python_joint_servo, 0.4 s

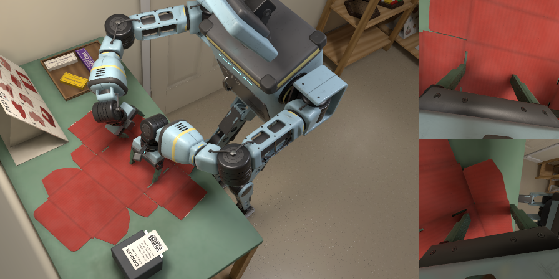R joints 110 28 -101 82 -71 100 -48, 454 -179 862, -52 -10 -85, -83 -17 53, 88. L joints 111 8 -103 88 -110 77 -83, 522 -8 837, 26 6 -96, 21 -98 0, 100. Torso joints 415. Base. Camera 934 649 2128, -43 -39 -81, -77 62 11
right.servo_j([1.925, 0.492, -1.760, 1.432, -1.245, 1.741, -0.832])
right.gripper.move(0.088)
left.servo_j([1.939, 0.136, -1.804, 1.531, -1.921, 1.351, -1.455])
left.gripper.move(0.100)
torso.move(0.415)
base.move(0.000, 0.000, 0.000)

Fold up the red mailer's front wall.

right.servo_j([1.990, 0.720, -1.785, 1.917, -1.563, 1.435, -0.590])
right.gripper.move(0.110)
left.servo_j([1.931, 0.122, -1.814, 1.512, -1.912, 1.357, -1.473])
